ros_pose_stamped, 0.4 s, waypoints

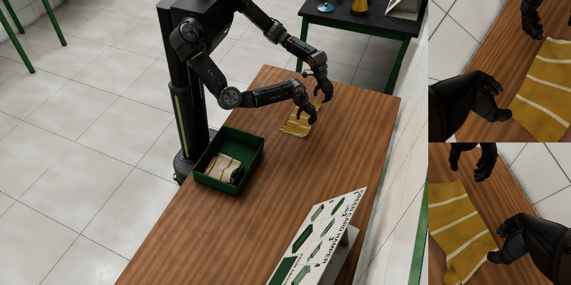R 576 -53 884, -18 -10 -98, 91 36 -20, 40, tips 13 13 105, 18 65 105, 3 66 105, -11 66 102, -23 67 92. L 598 119 882, -18 9 -98, -91 35 20, 39, tips 12 -13 105, 18 -65 105, 3 -65 106, -11 -65 103, -23 -67 92. Base. Camera 825 -1242 2075, -35 56 -75, 88 47 -7
right_pose: {position: {x: 0.5762, y: -0.0531, z: 0.8838}, orientation: {x: -0.556, y: -0.825, z: 0.091, w: 0.049}}
right_gripper: {position: 0.0397}
right_thumb: {thumb_x: 0.0126, thumb_y: 0.0132, thumb_z: 0.1047}
right_index: {index_x: 0.0177, index_y: 0.0654, index_z: 0.1052}
right_middle: {middle_x: 0.0030, middle_y: 0.0655, middle_z: 0.1053}
right_ring: {ring_x: -0.0106, ring_y: 0.0657, ring_z: 0.1021}
right_little: {little_x: -0.0233, little_y: 0.0672, little_z: 0.0918}
left_pose: {position: {x: 0.5977, y: 0.1195, z: 0.8822}, orientation: {x: 0.561, y: -0.821, z: -0.088, w: 0.049}}
left_gripper: {position: 0.0394}
left_thumb: {thumb_x: 0.0124, thumb_y: -0.0132, thumb_z: 0.1045}
left_index: {index_x: 0.0176, index_y: -0.0652, index_z: 0.1052}
left_middle: {middle_x: 0.0032, middle_y: -0.0651, middle_z: 0.1056}
left_ring: {ring_x: -0.0105, ring_y: -0.0654, ring_z: 0.1026}
left_little: {little_x: -0.0233, little_y: -0.0670, little_z: 0.0915}
base: {forward: 0.0000, left: 0.0000, turn_left: 0.000}

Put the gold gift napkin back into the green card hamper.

right_pose: {position: {x: 0.5380, y: -0.0193, z: 0.8964}, orientation: {x: -0.328, y: -0.943, z: 0.046, w: -0.006}}
right_index: {index_x: 0.0176, index_y: 0.0654, index_z: 0.1052}
right_middle: {middle_x: 0.0030, middle_y: 0.0656, middle_z: 0.1053}
right_ring: {ring_x: -0.0105, ring_y: 0.0658, ring_z: 0.1020}
right_little: {little_x: -0.0230, little_y: 0.0665, little_z: 0.0923}
left_pose: {position: {x: 0.5933, y: 0.0869, z: 0.8945}, orientation: {x: 0.336, y: -0.941, z: -0.038, w: -0.007}}
left_gripper: {position: 0.0397}
left_thumb: {thumb_x: 0.0125, thumb_y: -0.0135, thumb_z: 0.1040}
left_index: {index_x: 0.0176, index_y: -0.0652, index_z: 0.1051}
left_middle: {middle_x: 0.0033, middle_y: -0.0651, middle_z: 0.1050}
left_little: {little_x: -0.0239, little_y: -0.0664, little_z: 0.0921}
base: {forward: 0.0001, left: 0.0000, turn_left: 0.000}
